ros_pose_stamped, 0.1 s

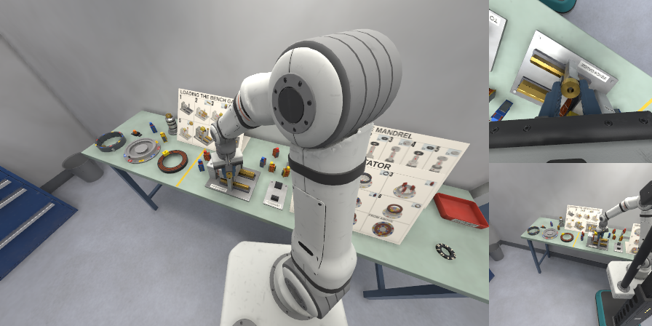R 405 252 137, 1 0 -100, -34 94 0, 26. Base. Head 4 49. Camera 2 156 684, 65 5 -76, 8 -100 0
pose: {position: {x: 0.4047, y: 0.2519, z: 0.1369}, orientation: {x: -0.170, y: 0.985, z: -0.001, w: 0.003}}
gripper: {position: 0.0257}
base: {forward: 0.0000, left: 0.0000, turn_left: 0.000}
head: {pan: 0.078, tilt: 0.861}

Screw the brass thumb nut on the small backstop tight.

pose: {position: {x: 0.4036, y: 0.2530, z: 0.1368}, orientation: {x: 0.094, y: 0.996, z: 0.002, w: 0.003}}
gripper: {position: 0.0000}
base: {forward: 0.0000, left: 0.0000, turn_left: 0.001}
head: {pan: 0.075, tilt: 0.861}
